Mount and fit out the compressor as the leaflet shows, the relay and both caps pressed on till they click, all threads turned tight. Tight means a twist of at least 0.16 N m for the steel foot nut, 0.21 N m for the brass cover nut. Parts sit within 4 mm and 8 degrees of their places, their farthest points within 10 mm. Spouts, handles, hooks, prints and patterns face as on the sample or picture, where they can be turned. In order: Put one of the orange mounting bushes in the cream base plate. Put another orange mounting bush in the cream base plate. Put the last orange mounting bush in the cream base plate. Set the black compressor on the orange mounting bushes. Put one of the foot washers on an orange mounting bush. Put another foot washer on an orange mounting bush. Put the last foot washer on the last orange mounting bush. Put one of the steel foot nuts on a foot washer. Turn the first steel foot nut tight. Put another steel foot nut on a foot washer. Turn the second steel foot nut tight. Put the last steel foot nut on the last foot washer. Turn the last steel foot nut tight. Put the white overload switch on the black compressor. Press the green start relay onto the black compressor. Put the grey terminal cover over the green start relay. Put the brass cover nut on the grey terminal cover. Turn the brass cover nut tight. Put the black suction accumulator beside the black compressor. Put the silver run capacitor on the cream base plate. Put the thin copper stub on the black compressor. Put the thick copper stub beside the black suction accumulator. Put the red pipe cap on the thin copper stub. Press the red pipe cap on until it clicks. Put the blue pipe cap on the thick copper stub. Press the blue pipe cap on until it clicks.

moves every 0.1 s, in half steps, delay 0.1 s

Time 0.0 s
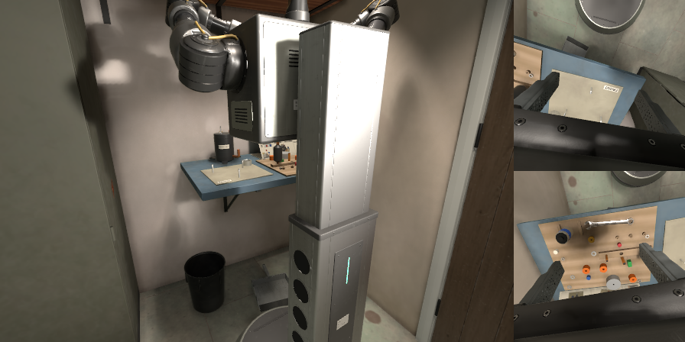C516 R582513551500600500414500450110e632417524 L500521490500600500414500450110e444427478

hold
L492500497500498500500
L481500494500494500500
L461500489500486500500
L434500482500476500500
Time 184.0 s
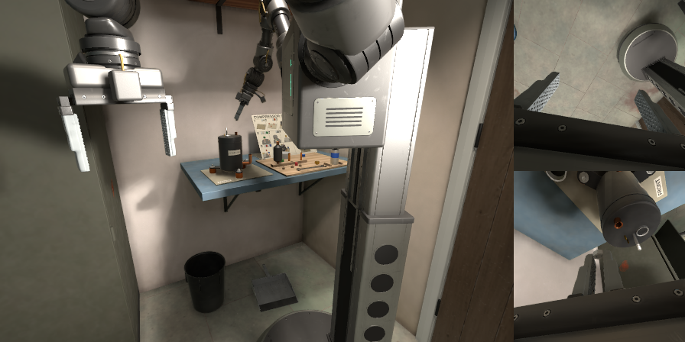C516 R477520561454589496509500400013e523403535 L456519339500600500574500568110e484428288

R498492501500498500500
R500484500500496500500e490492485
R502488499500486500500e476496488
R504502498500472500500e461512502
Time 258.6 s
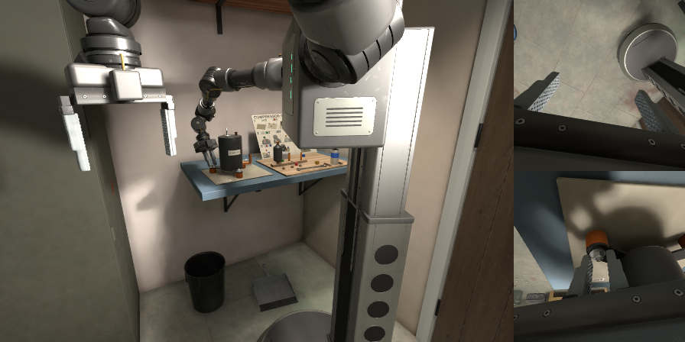C516 R446576544534589471564500576021e457479523 L456519340500600500574500568110e484428288

R502498504500392500500
R502498504500390500500
R499498503502390499500
R499500503502394499500
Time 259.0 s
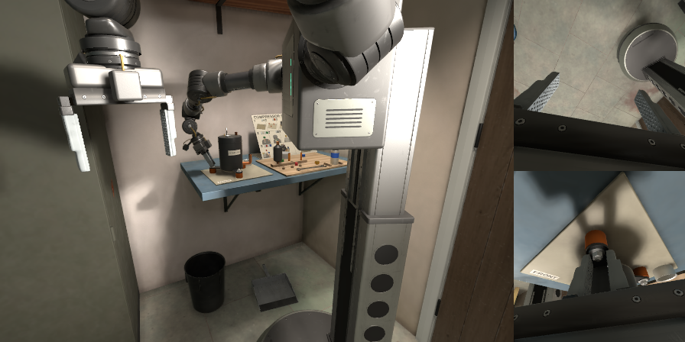C516 R447576545545589502494500600021e448485498 L456519340500600500574500568110e484428288

R497500504500402500500
R498498505500422500500
R500500504500444500500
R501500502502468499479
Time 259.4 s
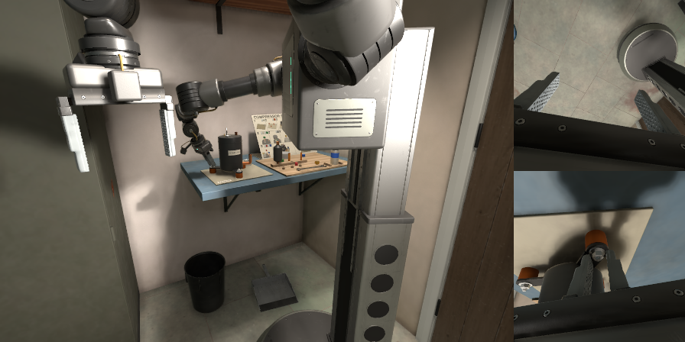C516 R446576545533589530433500574021e448496471 L456519339500600501574500568110e484428288

hold
hold
hold
hold
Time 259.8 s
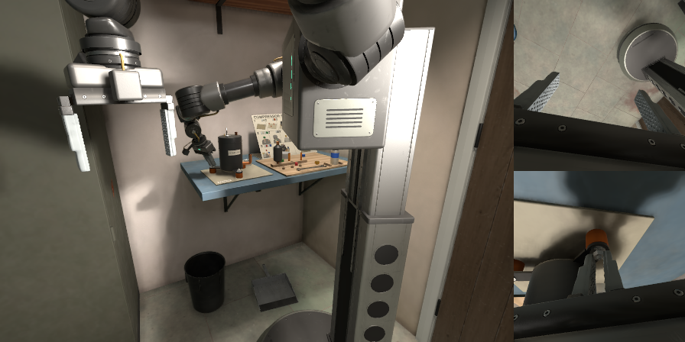C516 R446575545529589535423500564012e449498466 L456519339500600500574500568110e484428288

hold
R499502503500510500500
R499502503500526500500
R501502502500552500500e488464565
R501502502500580500500
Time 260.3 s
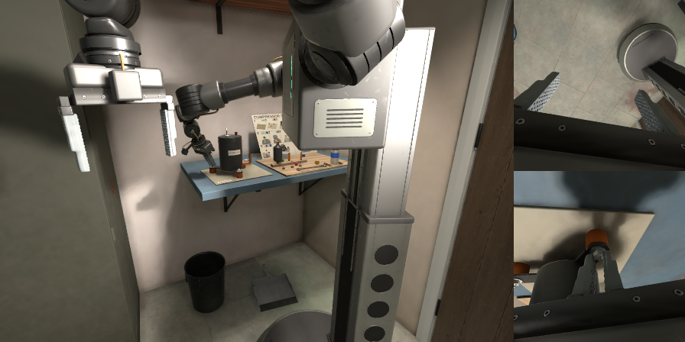C516 R446575545533589532431500572012e448497469 L456519339500600501574500568110e484428288

R503502501498598501500e496434637
R502502499499606503500e505430657
R500502500499610503500
R499502498501612502500
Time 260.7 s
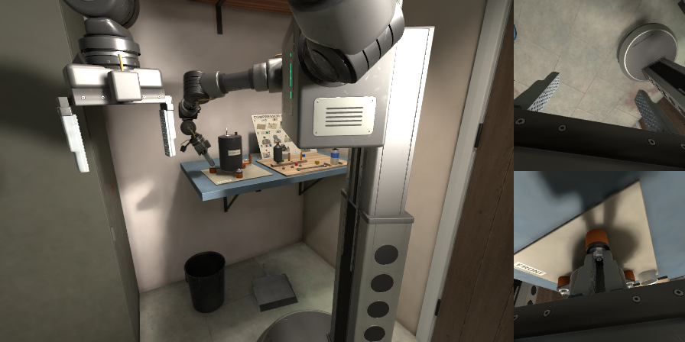C516 R447576545546589504492500600012e447485493 L456519339500600501574500568110e484428288

R499502498501610502500
R497502499501610502500
R497502499501606502500
R497502499501600502500e537482562
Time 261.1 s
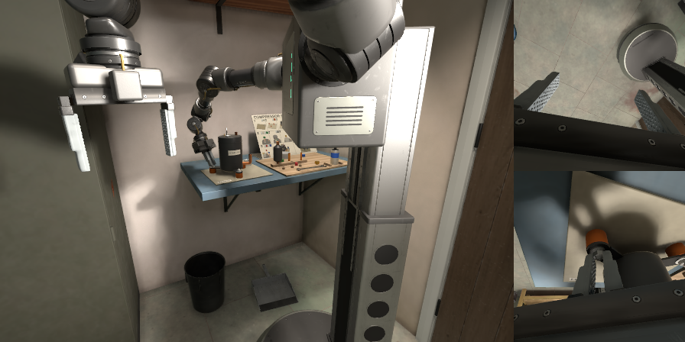C516 R446576544536589471563499577012e456478521 L456519339500600501574500568110e484428288

R498502501501580502510
R498502501500556500509
R498502501500532500500
R498500501
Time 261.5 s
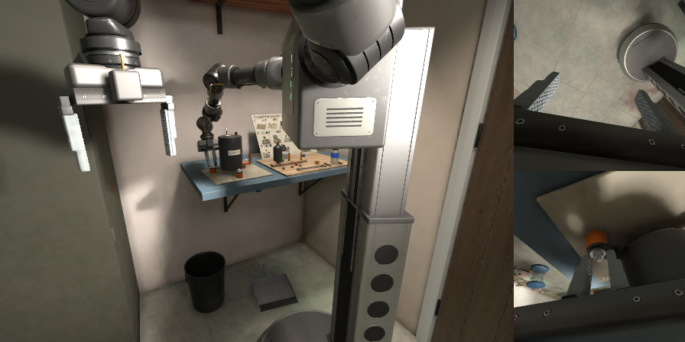C516 R446576544518589458593499537021e462474531 L456519339500600501574500568110e484428288

R500498500500494500500
R500498500500476500500
R500500500500450500500
R503500501500420500500
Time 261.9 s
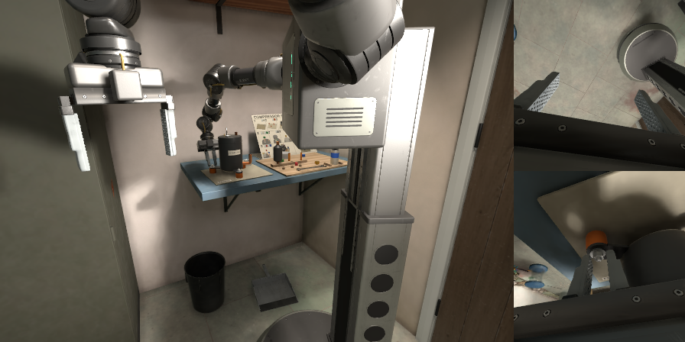C516 R446576544521589459589500545021e462474531 L456519340500600500574500568110e484428288

R504500503500400500500
R500500500500392500500
R501500502500392500500
R501500502500392500500
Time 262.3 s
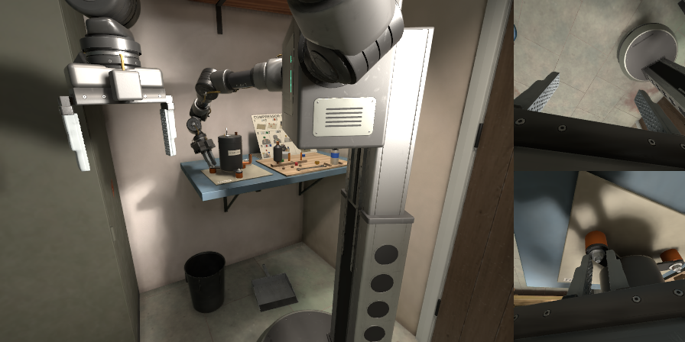C516 R446576544542589482540500592021e455480519 L456519340500600500574500568110e484428288

R502498504500390500500e460534348
R501498502500390500500
R500498504500396500500
R497500504500402500500
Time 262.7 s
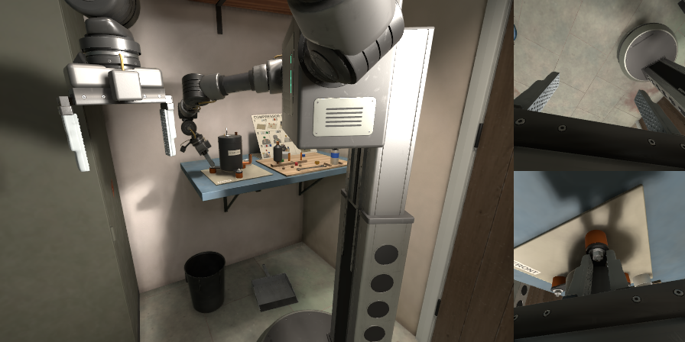C516 R447576545543589515466500594021e447487490 L456519339500600500574500568110e484428288

R497500504502420499500
R499500503502444499500
R502500504500470500478
R501500502500488500500
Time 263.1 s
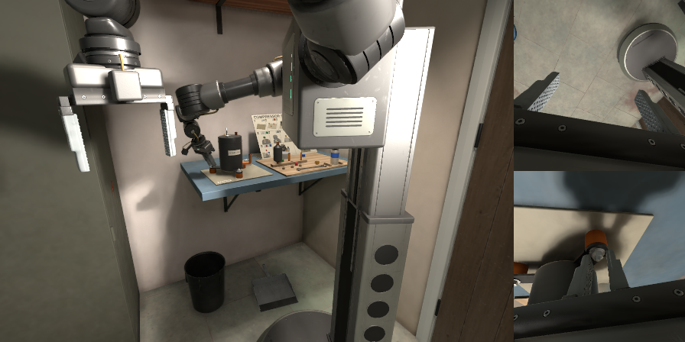C516 R446576545530589534425500566021e449497468 L456519339500600500574500568110e484428288

hold
hold
hold
hold
R499500503500510500500
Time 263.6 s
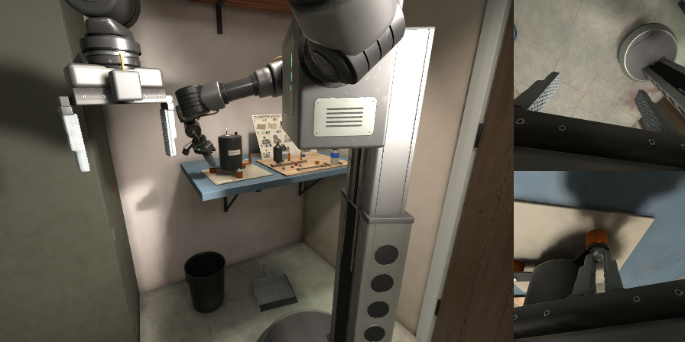C516 R446576545529589535423500564013e449498467 L456519339500600501574500568110e484428288

R499500503500528500500
R501502502500558500500
R503502501500588500500
R503502501500608500500e495424656
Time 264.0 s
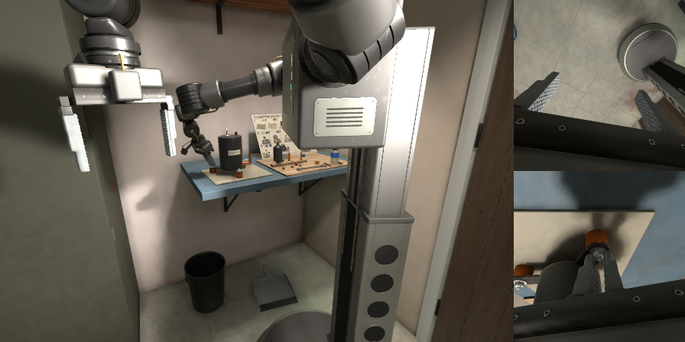C516 R446576545536589529437500578013e448495473 L456519339500600501574500568110e484428288

R502502499501616502500
R501502497499616503500
R499502498499618503500
R499502498499618503500
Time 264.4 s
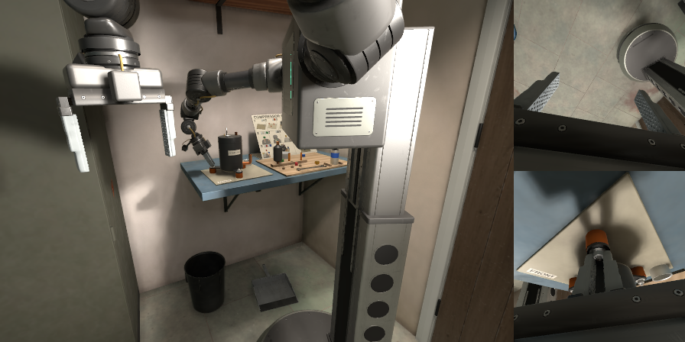C516 R447576544546589496509500600013e449482504 L456519339500600501574500568110e484428288

R497502499501618502500
R497502499501604502500
R498502501500586500500e530488550
R498502501500562500500
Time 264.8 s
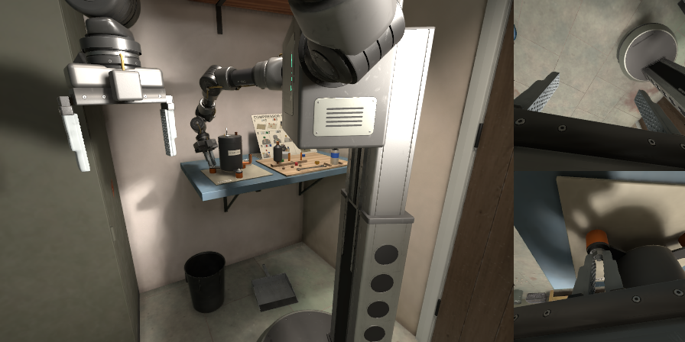C516 R446576544529589465577500564012e460476528 L456519339500600501574500568110e484428288

R498502501500542500500
R498502501502524499500
hold
hold
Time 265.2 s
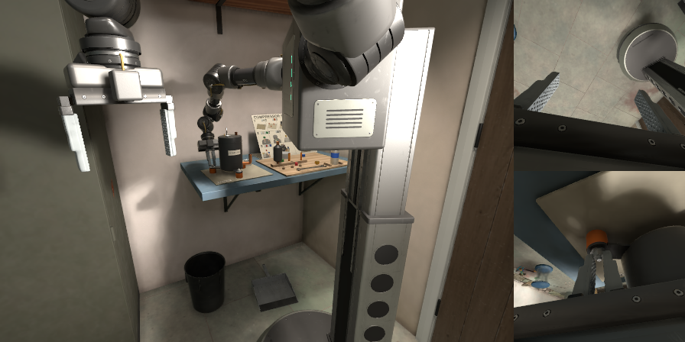C516 R446576544516589457593500536012e462474531 L456519339500600501574500568110e484428288

hold
R499502503500500500510
R499500503500500500509
hold
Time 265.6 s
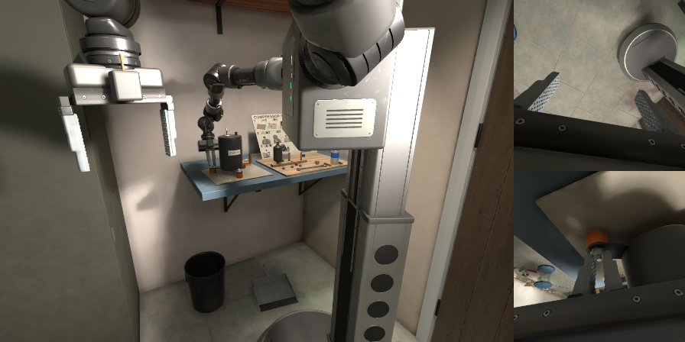C516 R446576544516589457594500535019e462474532 L456519339500600501574500568110e484428288

R500500500
hold
hold
R500498500500492500500
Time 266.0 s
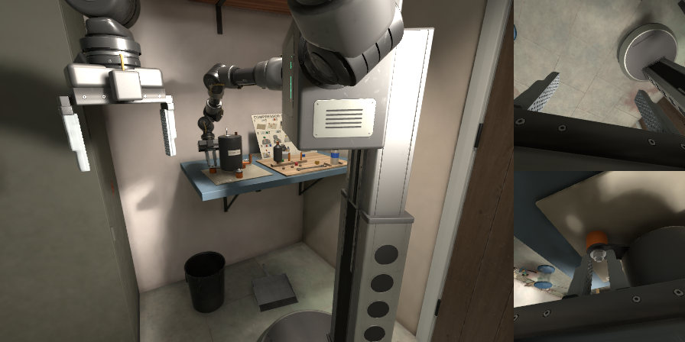C516 R446576544516589457594500535021e462474532 L456519340500600500574500568110e484428288

R500500500500476500500
R501502502500450500500
R503500501500422500500
R503500501500402500500
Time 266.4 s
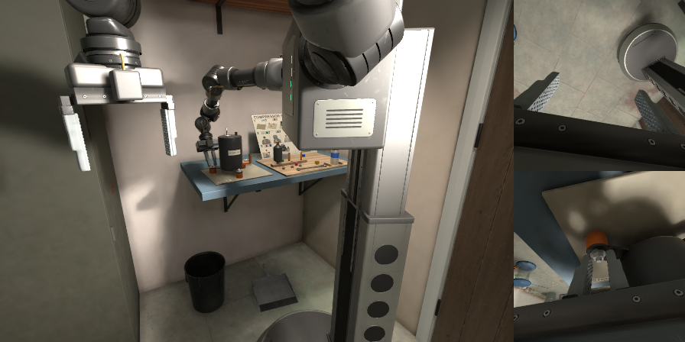C516 R446576544526589462583500556021e461476530 L456519340500600500574500568110e484428288

R502500499500392500500
R502500499500390500500e450522386
R501500502500392500500
R502498504500390500500
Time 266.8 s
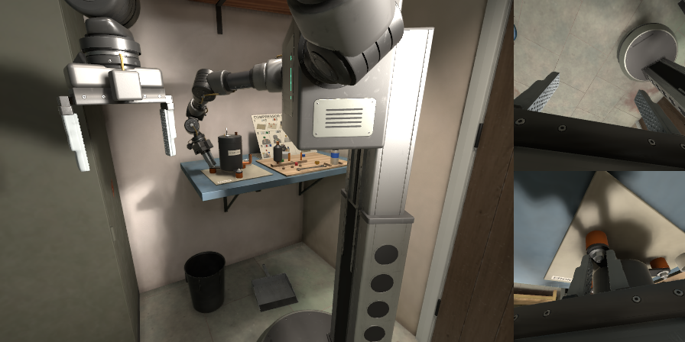C516 R447576544544589490522501598021e452482513 L456519340500600500574500568110e484428288

R500500504502390499500
R497498504500394500500
R499498503500404500500
R499498503500422500500
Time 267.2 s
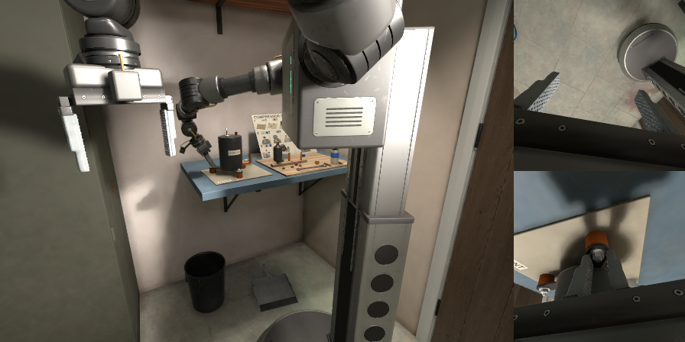C516 R446576545539589522450500587021e447491482 L456519339500600500574500568110e484428288

R499500503502444499500
R499500503502468499478
hold
hold
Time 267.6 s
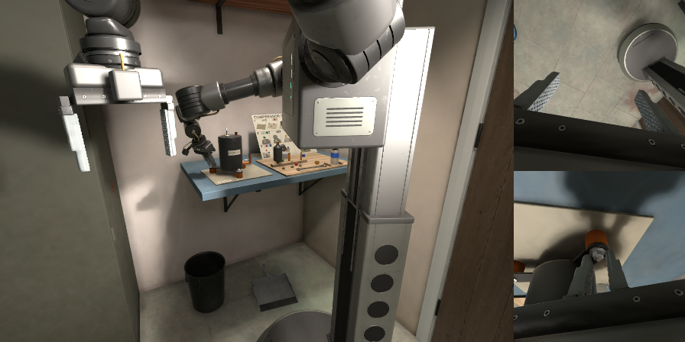C516 R446576545529589535424500565020e449498467 L456519339500600500574500568110e484428288

R499502503500500500500
R501502502500510500500e494486514
R501502502500528500500
R502502499500558500500
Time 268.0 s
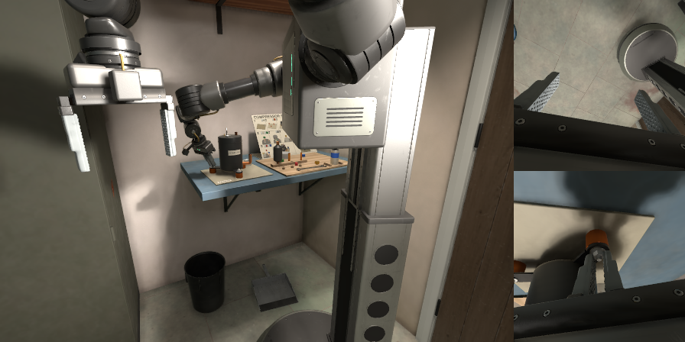C516 R446576545531589534426500567012e449498467 L456519339500600501574500568110e484428288

R502502499498588501500
R504502498498608501500e497436652
R502502499498616501500e516430672
R501502497501616502500 Le500500500
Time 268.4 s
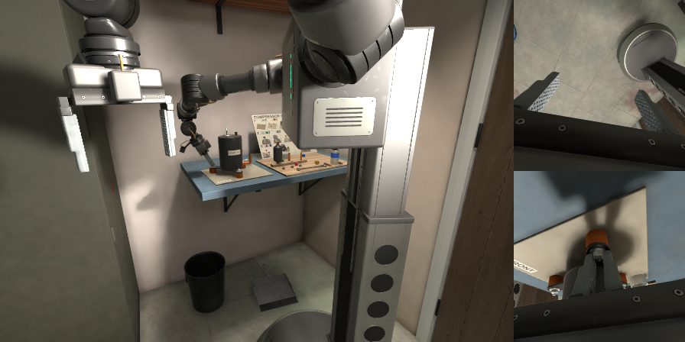C516 R447576545545589510479500598012e447488487 L456519339500600501574500568110e484428288

R501502497501616502500
R499502498499616503500
R499502498499614503500
R497502499501604502500e542480577
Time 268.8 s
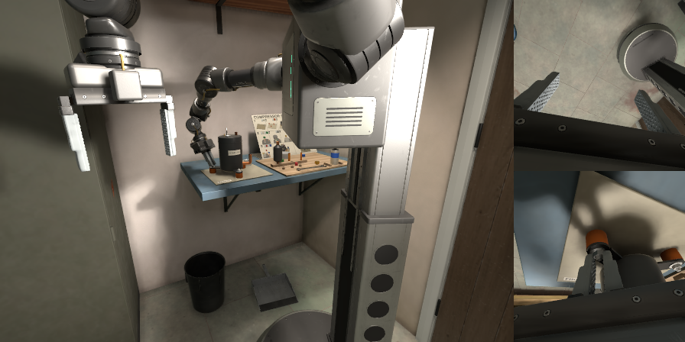C516 R446576544538589474556500583012e455478519 L456519340500600500574500568110e484428288

R497502499500586500500e529492548
R498502501500562500500
R498502501500542500500
R498502501500524500500
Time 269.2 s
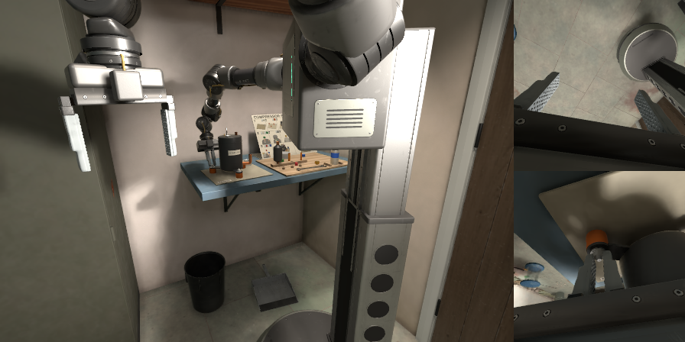C516 R446576544519589458591500541012e461475531 L456519339500600501574500568110e484429288

hold
hold
R500502500502500499510
R500502500500500500509
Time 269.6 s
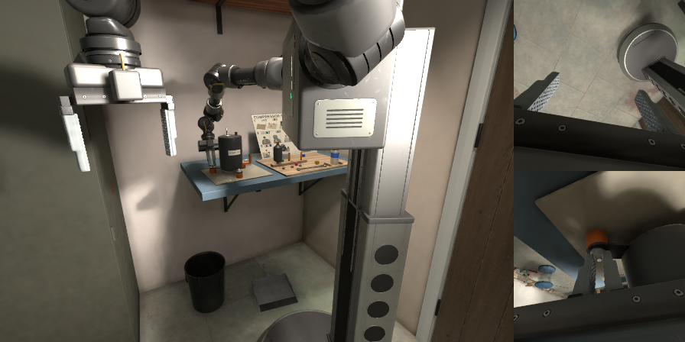C516 R446576544516589457594500534012e462474532 L456519339500600501574500568110e484428288

hold
hold
R500498500
hold
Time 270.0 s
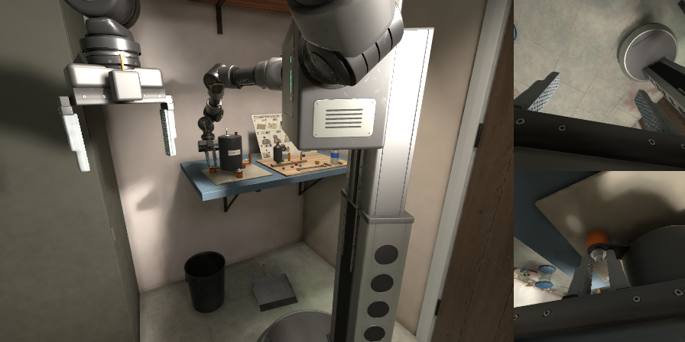C516 R446576544516589457594500534021e462474532 L456519340500600500574500568110e484428288

R500498500502496499500
R500500500500482500500
R502502499500464500500
R503502501500434500500
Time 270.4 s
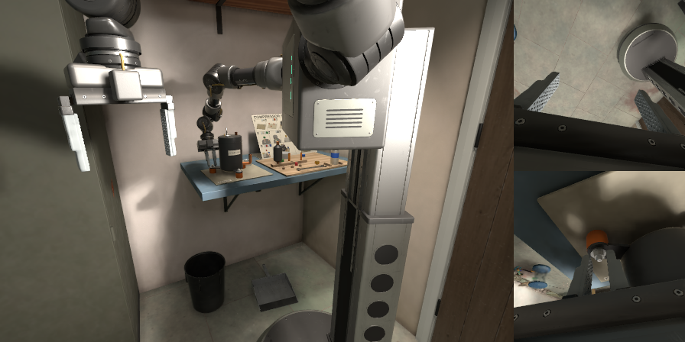C516 R446576544518589458592500539021e462474531 L456519339500600500574500568110e484428288

R504500503500410500500
R501500502500396500500
R503500501500392500500
R503500501500392500500e452524376
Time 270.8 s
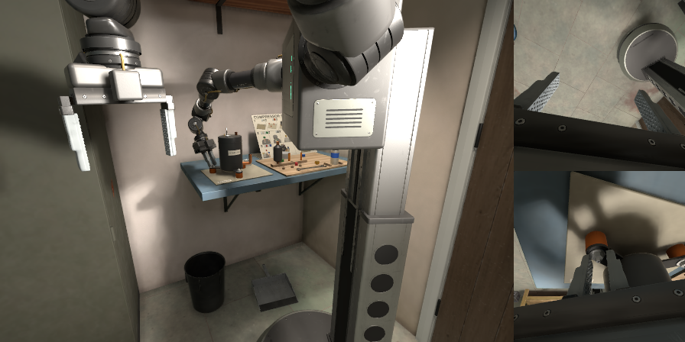C516 R446576544540589478549500587021e456480521 L456519340500600500574500568110e484428288

R501498502500392500500
R499498503500390500500
R499500503500390500500
R499500503502398499500
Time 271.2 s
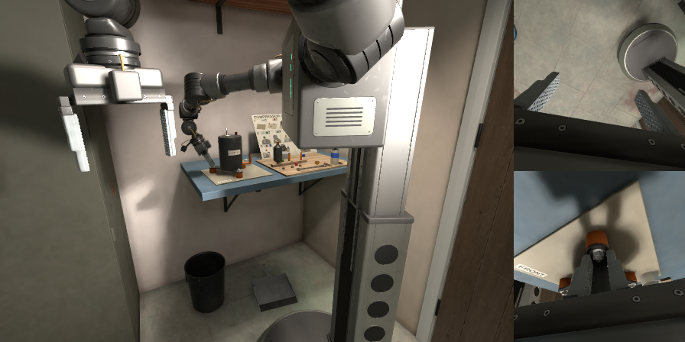C516 R447576545544589511475500597021e448486494 L456519340500600500574500568110e484428288

R498498505502410499500
R499498503500432500500
R499500503500456500478
R501502502500480500500
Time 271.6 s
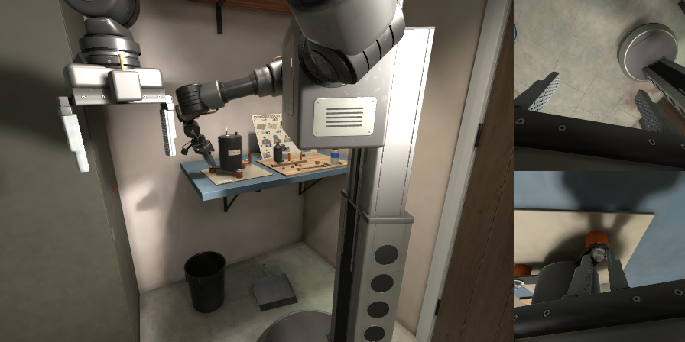C516 R446576545531589533427500568021e448497469 L456519339500600500574500568110e484428288

R501502502
hold
R501502502500502500500
R501502502500518500500
R501502502499542498500
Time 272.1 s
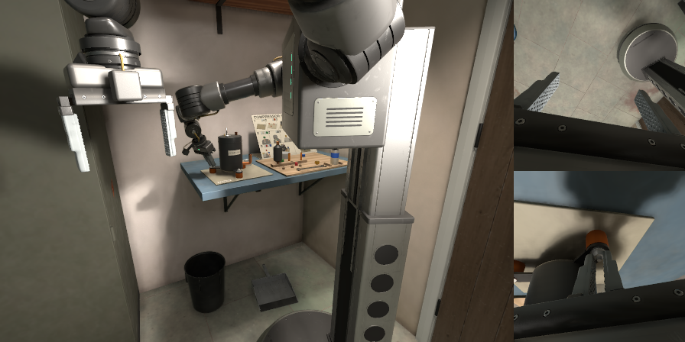C516 R446576545529589535423500564012e449498466 L456519339500600501574500568110e484428288

R503502501500574500500e486450591
R504502500500598500500
R504502500500614500500e506426664
R504502498500618500500
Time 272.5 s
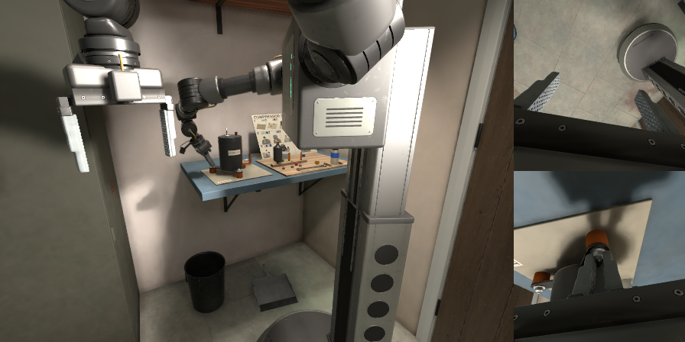C516 R446576545542589519459500591012e447490483 L456519339500600501574500568110e484428288

R501502497499618503500
R501502497499616503500
R501502497501616502500
R499502498500614500500
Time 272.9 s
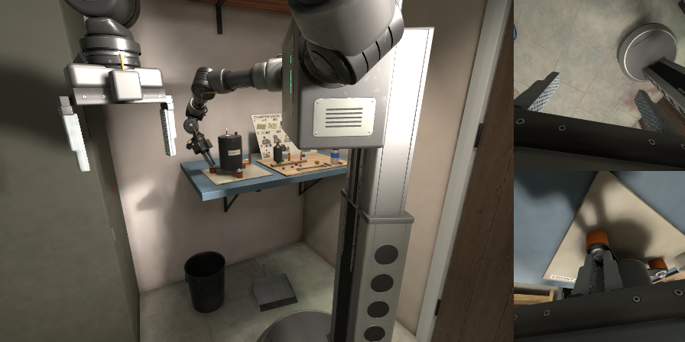C516 R446576544542589482538500592012e453480516 L456519340500600501574500568110e484428288

R499502498500598500500e539478568
R499502498502578499500e521490532
R498502501502554499500
R498502501500534500500
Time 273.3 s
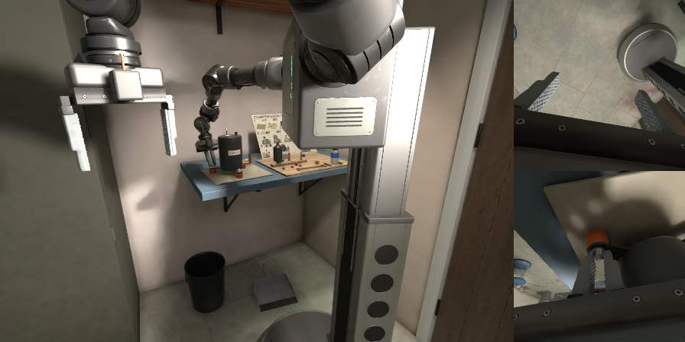C516 R446576544523589460587500549014e461475530 L456519340500600501574500568110e484428288

R499504503500518500500
hold
hold
R499502503503502501510
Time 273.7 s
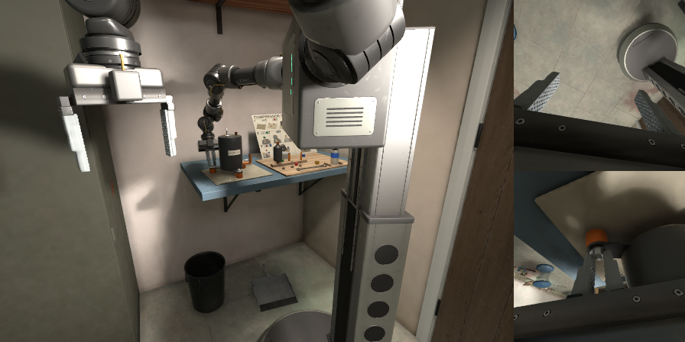C516 R446576543516589457593500536014e462475532 L456519339500600501574500568110e484428288

R499502503503502501506
hold
hold
hold
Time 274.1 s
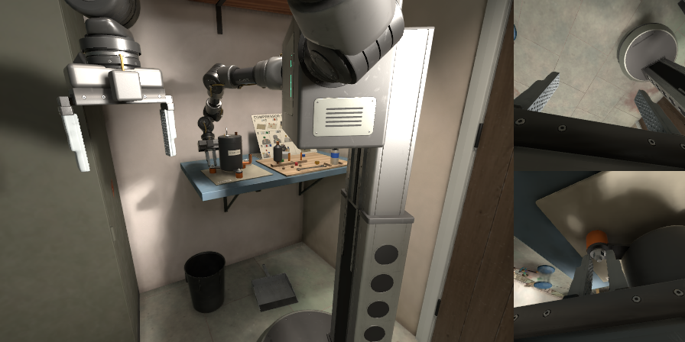C516 R446576544516589457594500535020e462474531 L456519340500600500574500568110e484428288

hold
R501488502
R503478505
R508468520503500501500
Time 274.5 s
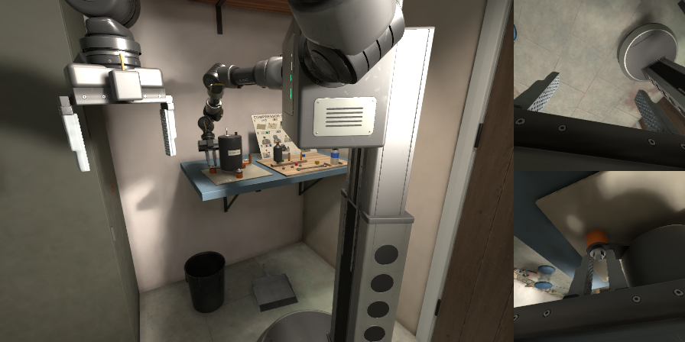C516 R446575544516589458594500535020e462474531 L456519339500600500574500568110e484428288

R517466538505500502500
R531464565511500503500
R539466585513500504500
R548464601516500505500
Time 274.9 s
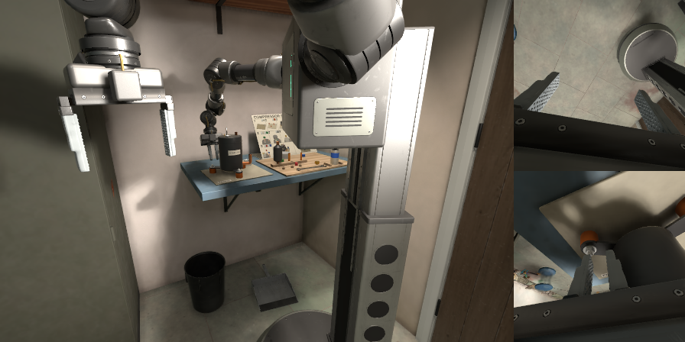C516 R449569551514591461594500535020e463468533 L456519339500600500574500568110e484428288

R555464602517500507500
R565460590520500508500
R574460570520500508500
R583458538521500505500
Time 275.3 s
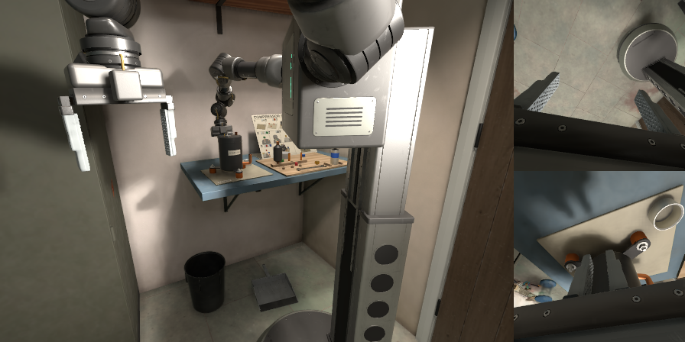C516 R460561571510596472594500535020e468462538 L456519340500600500574500568110e484428288

R593458511521500505500
R599458483521500505500
R602460463519500506500
R597464452516500505500
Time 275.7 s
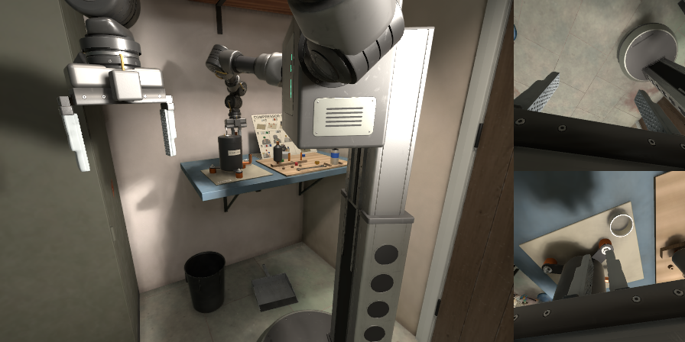C516 R476554576506599484594500534020e465455531 L456519340500600500574500568110e484428288

R590470452513500504500
R575476457511500503500
R557482466508500503500
R538488478505500502500
